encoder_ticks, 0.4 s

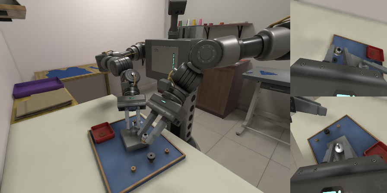R joints 86 -7 -85 81 -46 -30 -72, 575 239 74, 46 64 -62, 81 -59 0, 28. L joints 121 58 -121 119 -48 -26 -43, 615 353 124, 75 -8 -66, -10 -99 0, 28. Torso joints 579. Camera 816 581 388, -60 -68 -42, -74 67 -3
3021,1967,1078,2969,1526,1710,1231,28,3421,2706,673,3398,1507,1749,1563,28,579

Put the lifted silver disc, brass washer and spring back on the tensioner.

3023,1967,1080,2970,1524,1710,1233,40,3421,2706,673,3398,1507,1749,1563,22,579
